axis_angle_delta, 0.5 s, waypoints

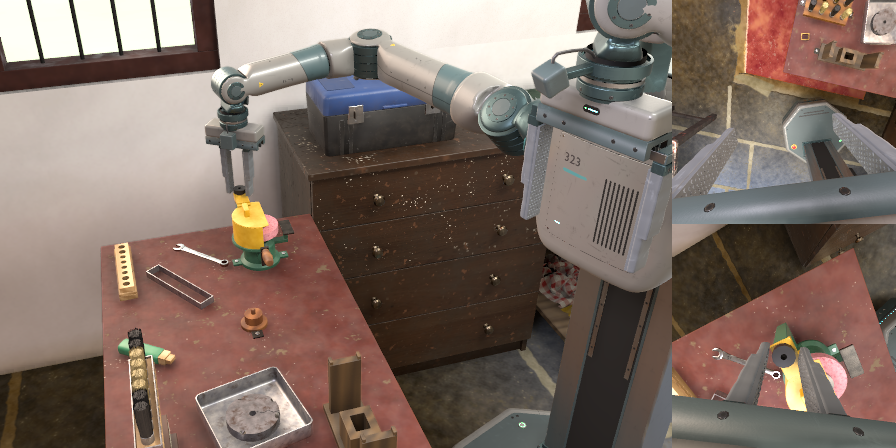R 401 -763 152, 0 0 -100, -56 83 0, 39. L 501 202 546, 0 0 -100, 0 -100 0, 128. Base. Camera 1123 571 972, -51 -68 -52, -79 61 -1

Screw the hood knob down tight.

right position: 0.1 0.0 0.0; rotation: 0.00 0.00 1.00 73.5
left position: 0.0 0.0 0.0; rotation: -0.65 -0.76 -0.02 0.1
base: 0.0 0.0 0.0
